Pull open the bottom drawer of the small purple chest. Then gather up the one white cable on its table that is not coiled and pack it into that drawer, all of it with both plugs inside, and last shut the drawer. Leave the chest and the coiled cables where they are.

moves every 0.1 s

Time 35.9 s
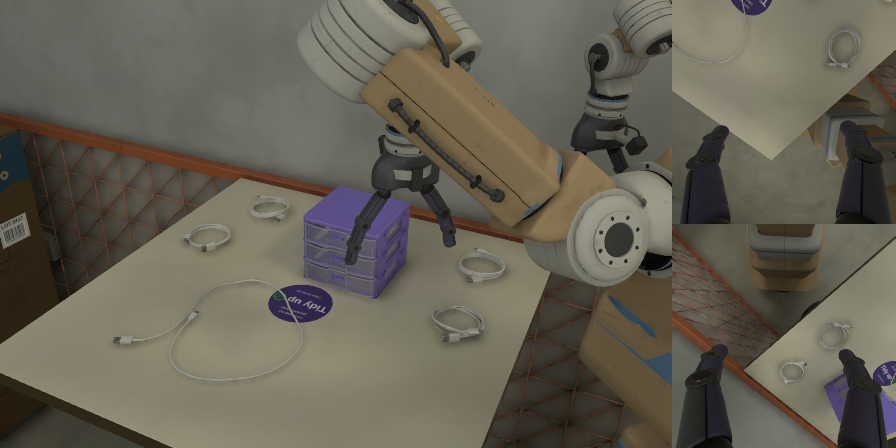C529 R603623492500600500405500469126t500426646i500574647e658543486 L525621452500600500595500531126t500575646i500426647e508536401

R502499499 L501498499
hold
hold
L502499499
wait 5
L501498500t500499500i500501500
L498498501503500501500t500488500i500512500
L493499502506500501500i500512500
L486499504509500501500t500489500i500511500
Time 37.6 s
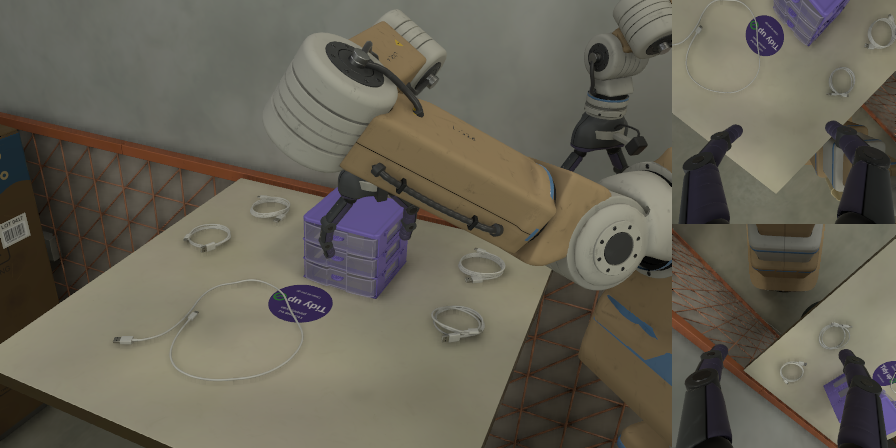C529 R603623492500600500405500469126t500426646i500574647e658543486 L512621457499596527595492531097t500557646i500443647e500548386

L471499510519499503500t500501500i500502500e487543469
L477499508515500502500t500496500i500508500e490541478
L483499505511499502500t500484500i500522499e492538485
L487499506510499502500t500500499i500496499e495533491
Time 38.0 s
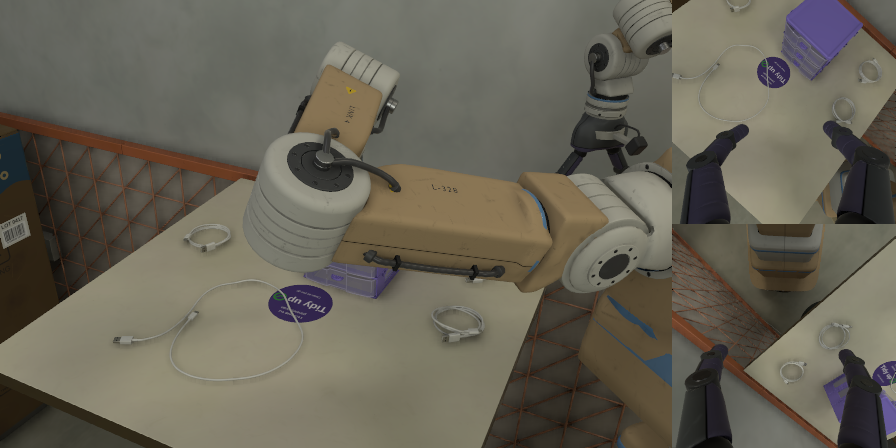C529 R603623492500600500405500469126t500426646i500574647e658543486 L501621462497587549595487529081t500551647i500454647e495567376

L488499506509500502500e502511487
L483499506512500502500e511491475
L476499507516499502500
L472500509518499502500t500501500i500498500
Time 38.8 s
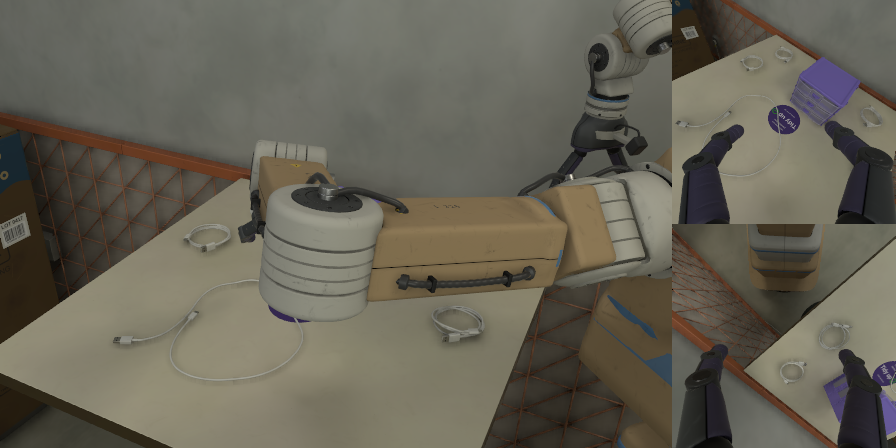C529 R603623492500600500405500469126t500426646i500574647e658543486 L483626474494563578595480524096t500556646i500444647e498570366

L504531536501498502500
L507535538498498502500
L508536538497498502500
L508534536497498502500
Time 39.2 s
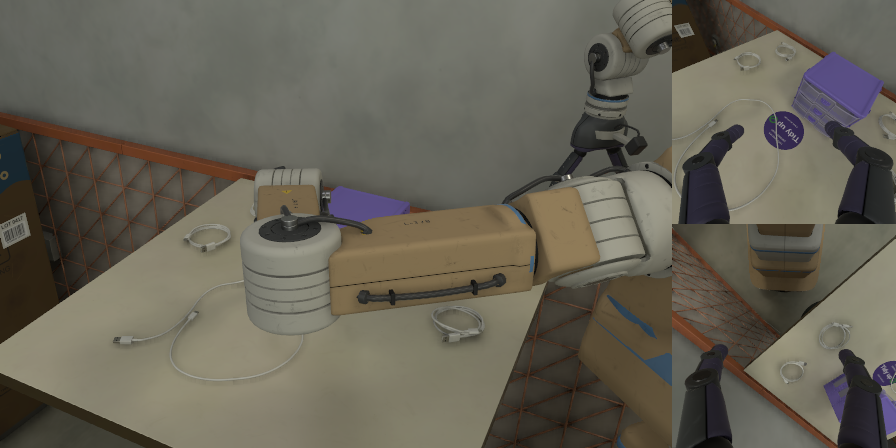C529 R603623492500600500405500469126t500426646i500574647e658543486 L485641491491564576595482526095t500556646i500444647e492586382

L508531533497498502500
L507524526498498502500
L505516517499498501500
L504508509
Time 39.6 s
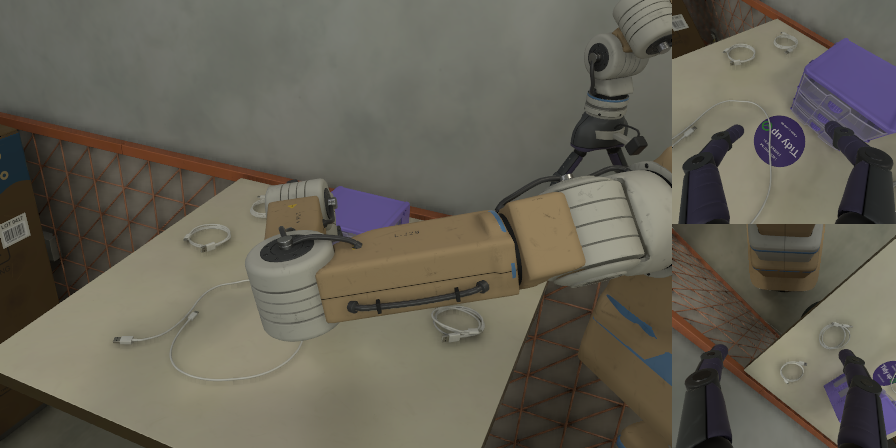C529 R603623492500600500405500469126t500426646i500574647e658543486 L487653502488566574595485529095t500556646i500444647e492598395

L502502503
hold
hold
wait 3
L502496498
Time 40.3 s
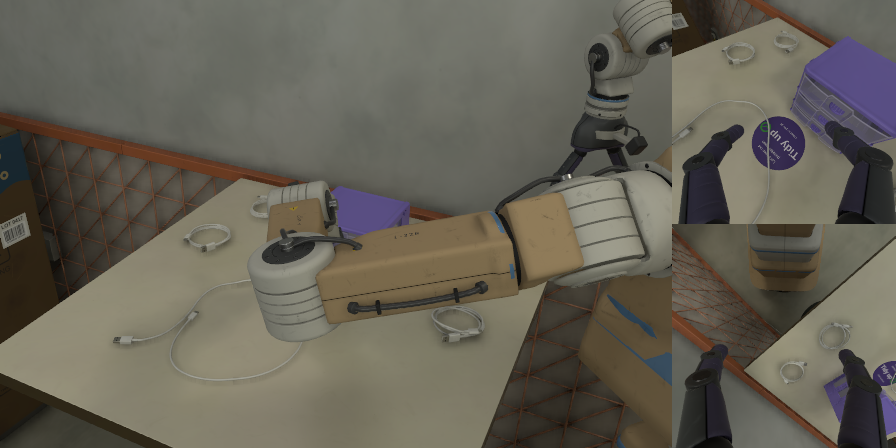C529 R603623492500600500405500469126t500426646i500574647e658543486 L488654503488566574595485529095t500556646i500444647e493599396

hold
hold
hold
R501501499 L502500499
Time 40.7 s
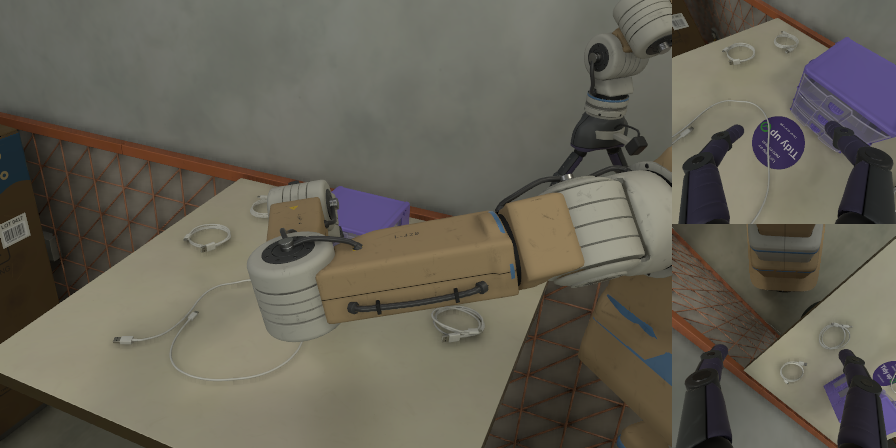C529 R603623492500600500405500469126t500426646i500574647e658543486 L488653503487566574595485529095t500556646i500444647e493599396

R501507499e496517505 L502507499e500509502
R502515499e495531509 L502515499e500518503
R502523500e495536509 L501522500499500500500e500524503
R502523500e496530505 L501522500e500524502
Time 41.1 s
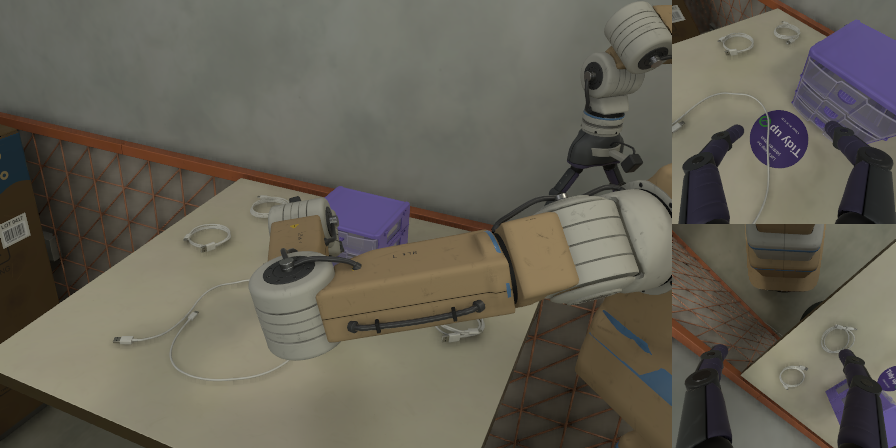C529 R603630492500600500405500469126t500426646i500574647e657554490 L488660503488567573595485529095t500556646i500444647e493605396

R502520499e497523501 L501519499e500523501
R502520498e498522500 L501518498e500524500
R502516499e498519499 L501515499e500522501
R502509499e498514498 L501509500e499517501
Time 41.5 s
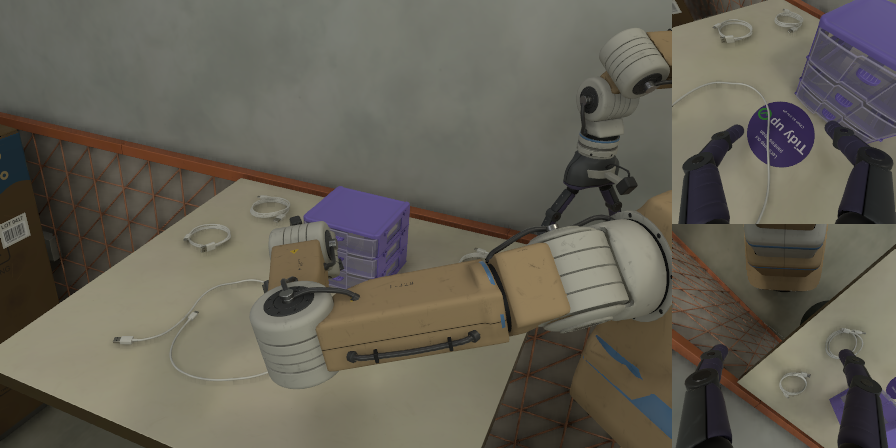C529 R603640492500600500405500469126t500426646i500574647e657563491 L488670503488567573595485529095t500556646i500444647e492615396

L501500500
hold
hold
hold
